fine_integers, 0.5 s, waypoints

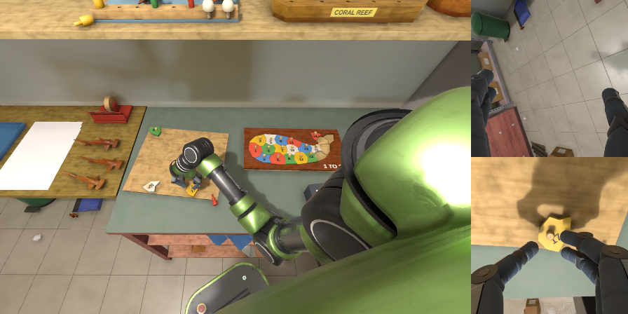R 511 -81 62, 0 -1 -100, -49 -87 0, 26, tips 0 -22 146, 12 21 147, -12 21 147. L 189 526 2, 59 14 -80, -72 -36 -60, 126, tips 0 75 145, 12 -74 147, -12 -74 147. Base. Head -32 56. Camera 92 -37 819, 47 -30 -83, -53 -85 0
51087,-8109,6161,30359,-7881,29,2632,0,-2217,14585,1151,2125,14665,-1152,2127,14708,18851,52645,182,-21819,14250,-6095,12610,0,7518,14543,1152,-7408,14653,-1151,-7408,14653,0,0,0,-5571,9767

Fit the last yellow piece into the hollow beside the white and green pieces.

50966,-8033,4718,30312,-8016,-3,1390,0,-1616,14585,1152,1625,14665,-1151,1527,14708,18868,52656,172,-21807,14245,-6099,12610,0,7520,14542,1152,-7410,14652,-1151,-7410,14652,5,8,-2,-5569,9767
